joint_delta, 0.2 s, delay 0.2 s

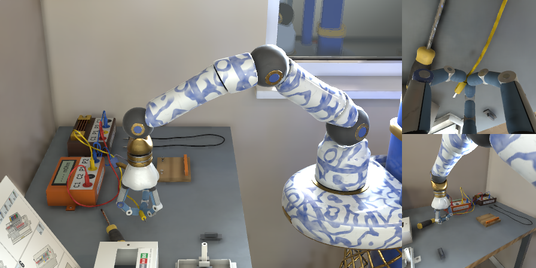R joints -18 47 -25 77 20 60 162, 616 27 37, 0 0 -100, -99 -13 0, 4, tips 0 -14 132, 4 3 130, -8 7 131. Torso joints 455. Base. Camera 757 1198 833, -22 -87 -44, -97 24 1

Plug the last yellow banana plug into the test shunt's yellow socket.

R579437529445445599254497t500511493i489492491m511492491 B500500500
